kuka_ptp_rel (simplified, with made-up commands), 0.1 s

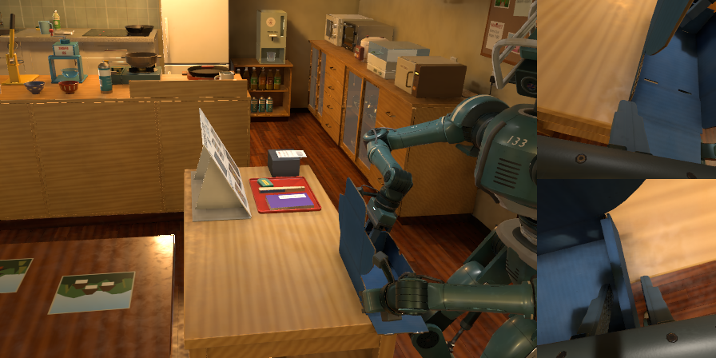R joints 64 37 -86 122 -134 90 87, 403 -109 115, 34 -2 -94, -5 -100 1, 36. L joints 65 57 -81 86 -52 56 -79, 494 195 143, 5 -77 -64, -100 -7 0, 0. Torso joints 353. Base. Camera 882 1077 847, -14 -91 -40, -99 15 3

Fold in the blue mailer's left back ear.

R: PTP_REL {A1 -0.03, A2 0.04, A3 -0.01, A4 -0.07, A5 -0.02, A6 -0.09, A7 -0.07}
L: PTP_REL {A1 0.01, A2 -0.05, A3 -0.02, A4 0.04, A5 -0.05, A6 -0.06, A7 0.08}
